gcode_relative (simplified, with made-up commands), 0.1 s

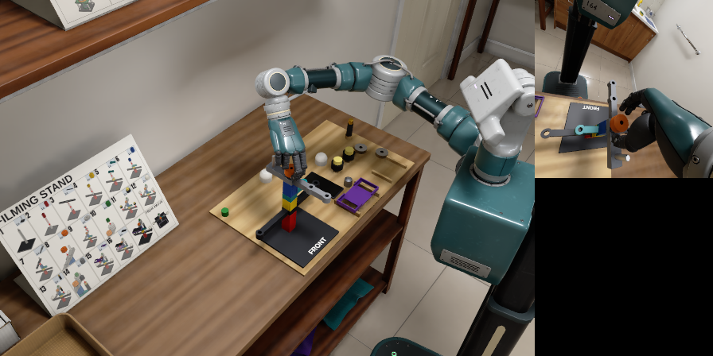R 504 10 252, 0 1 -100, -80 60 0, 47, tips 15 16 125, 24 78 125, 7 78 125, -10 40 66, -21 39 60. Base. Camera 53 933 1179, 36 -63 -69, -87 -50 1

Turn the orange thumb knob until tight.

G91 G1 X0.5 Y0.0 Z-0.9 A0.1 B0.1 C10.8 S46.2
